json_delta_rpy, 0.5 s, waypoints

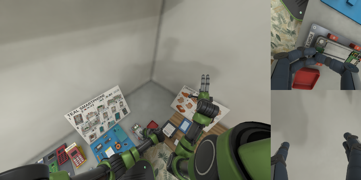R 501 -539 1273, 87 -46 19, -3 34 94, 126, tips 0 -75 146, 12 74 147, -12 74 147. L 351 -135 797, 8 7 -99, 60 79 10, 0, tips 0 7 130, 12 -8 132, -12 -4 129. Base. Camera 111 -13 1707, 67 -9 -73, -13 -99 0

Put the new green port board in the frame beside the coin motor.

{"right": {"position": {"x": -0.1, "y": 0.2, "z": 0.1}, "rotation": {"roll": -0.1, "pitch": 0.0, "yaw": 0.0}, "thumb": {"thumb_x": 0.0, "thumb_y": 0.1, "thumb_z": 0.0}, "index": {"index_x": 0.0, "index_y": -0.1, "index_z": 0.1}, "middle": {"middle_x": 0.0, "middle_y": -0.1, "middle_z": 0.1}}, "left": {"position": {"x": 0.0, "y": 0.4, "z": -14.5}, "rotation": {"roll": -1.2, "pitch": 0.3, "yaw": -0.8}, "thumb": {"thumb_x": 0.0, "thumb_y": -3.6, "thumb_z": -2.0}, "index": {"index_x": 0.0, "index_y": 5.0, "index_z": -3.0}, "middle": {"middle_x": 0.0, "middle_y": 0.4, "middle_z": -0.4}}}
